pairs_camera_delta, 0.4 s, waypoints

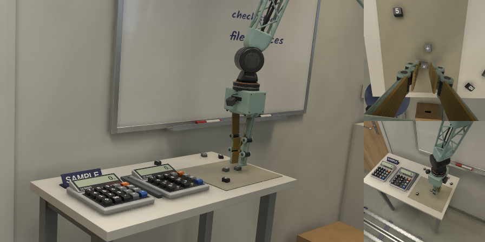R 196 128 1570, -8 98 19, -58 -20 79, 28. Base. Camera 1248, 8 -98 -19

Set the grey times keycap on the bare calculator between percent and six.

position x=-1 y=+11 z=+1 rotation rx=+0.1 ry=-0.1 rz=-0.1
